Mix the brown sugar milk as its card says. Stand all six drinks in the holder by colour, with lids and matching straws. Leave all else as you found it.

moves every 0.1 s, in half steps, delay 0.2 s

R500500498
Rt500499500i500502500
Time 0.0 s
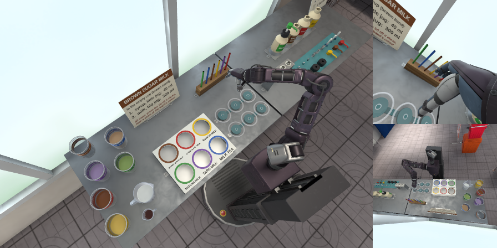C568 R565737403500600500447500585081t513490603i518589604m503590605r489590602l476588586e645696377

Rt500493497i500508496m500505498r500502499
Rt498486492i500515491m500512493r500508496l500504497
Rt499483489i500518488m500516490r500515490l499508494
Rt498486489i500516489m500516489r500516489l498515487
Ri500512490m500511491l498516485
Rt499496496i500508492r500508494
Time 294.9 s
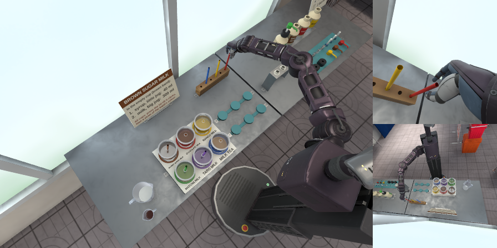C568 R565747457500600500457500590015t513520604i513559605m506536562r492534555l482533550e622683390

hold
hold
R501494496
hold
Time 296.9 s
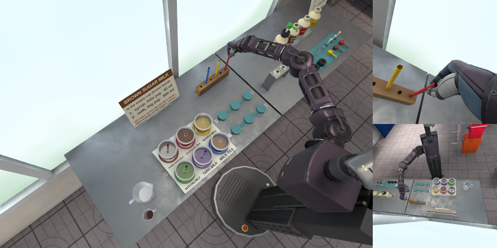C568 R566746457500600500457500590001t513528605i513547606m506536562r492534555l482533550e623683390

Rt500507498i501493498m500500497r500500498l501500498
Rt501506498i501492497m500500497r500500498
R501492496
R499462496i501493498r500501498l500500498
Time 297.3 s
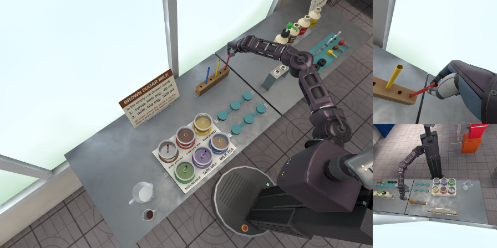C568 R566746457500600500457500590000t512530605i513547606m506536559r492534552l482533548e623683390

R500426498
R499404496500498500500
R501402496
R498404490
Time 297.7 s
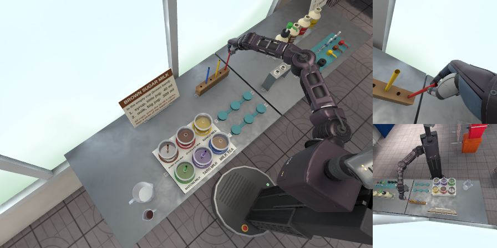C568 R565740457500600500457500590000t513529604i514546606m506536556r492535550l482533546e624679391

R492410479500496500500e510456498
R481432447500488498500
R471454414500482498500
R463472393500478500500
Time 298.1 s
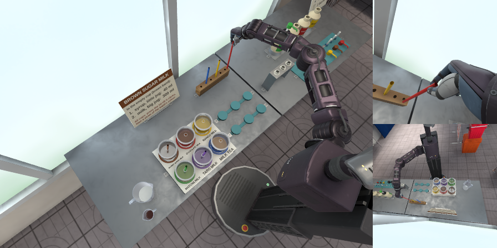C568 R565721455500600500456500590000t513529604i514546606m506536556r492535550l482533545e627671390

R461476391500476500500
R460478389498476500500e517478495
R461478391498476500500
R460478389498476500500
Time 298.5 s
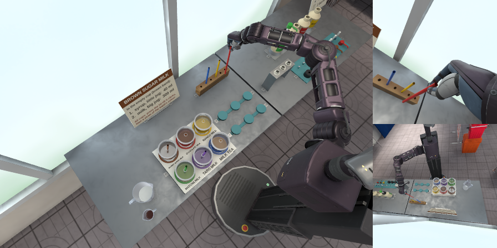C568 R558713437500600501444500583000t513529604i514546606m506536556r492535550l482533545e634666390

R458478389500476500500
R458478389498476500500
R460480389498476498500
R461478391498476500500e474476492
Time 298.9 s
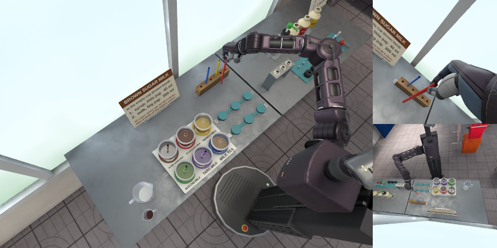C568 R550709415500600501431500572000t513529604i514546606m506536556r492535550l482533545e634662389

R461478391500476500500e468472489
R459476391500476500500e461472488
R461478391500476500500e459474487
R461478391498476500500
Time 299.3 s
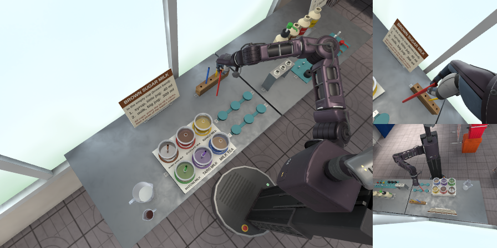C568 R542705394500600500420500560000t513530604i514546606m506536556r492535550l482533545e629658388

R461480393498476500500
R456484396498478500500
R450490401500478500500e436480472
R444500410500478500500e432484469
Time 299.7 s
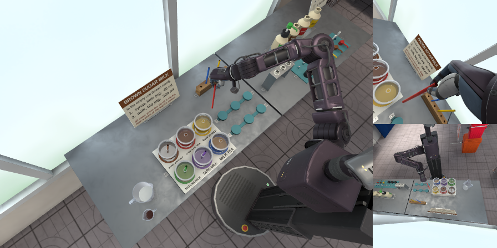C568 R534700372500600500411500546000t513530604i514546606m506536556r492535550l482533545e619653384

R439506419500478500500
R435516430498480500500
R432522435498480500500
R431524439500480500500
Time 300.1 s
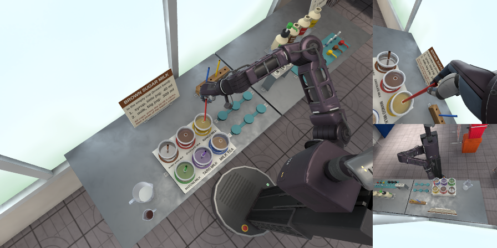C568 R523700354501600500405501532000t513530604i514546606m506536556r492535550l482533545e605650378

R435522442500482500500e437514462
R459514461500488502500
hold
hold
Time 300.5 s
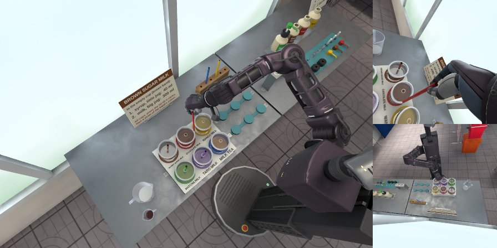C568 R509705342502600500402502518000t513530604i514546606m506536556r492535550l482533545e591653371

hold
hold
hold
R500502498
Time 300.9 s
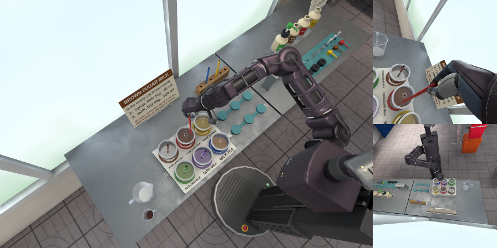C568 R508705340500600500401500516000t513530604i514546606m506536556r492535550l482533545e589653370

hold
hold
hold
hold
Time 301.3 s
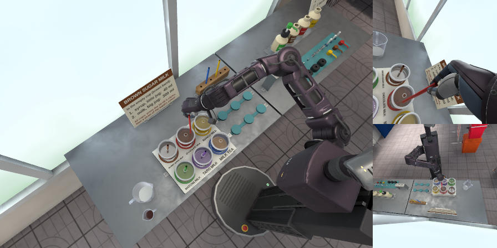C568 R507706340500600500401500516000t513530604i514546606m506536556r492535550l482533545e589654370

R489500494
R476504490
R467508487
R469508487
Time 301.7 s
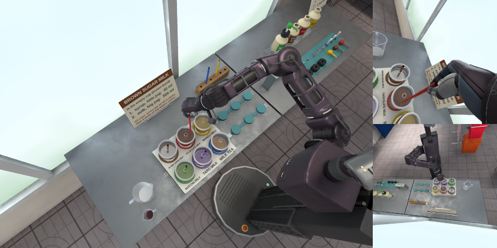C568 R507706340500600500401500516000t513530604i514546606m506536556r492535550l482533545e589654370

R480508491
R493510495t502506499m500501499l500501500
R502514498
R504518497
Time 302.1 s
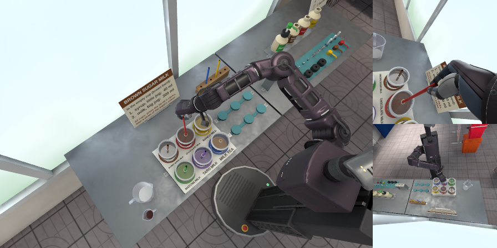C568 R501708339501600500401501516000t513530604i514546606m506536556r492535550l482533545e584656367

R504514497
hold
Rt499505498i501496498r499500500
hold
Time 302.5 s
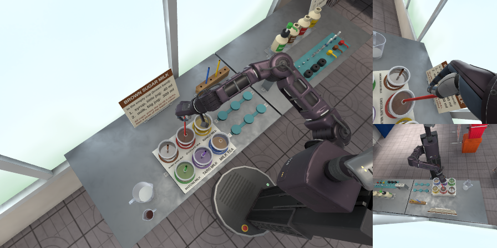C568 R501711339500600500401500516000t514532604i514542605m506537555r492535550l482534545e583657367

hold
Rt500504499
R500498502498500500500i500496499
R504496524488502500500t500499500i500501500m500499502r500500501l500500501
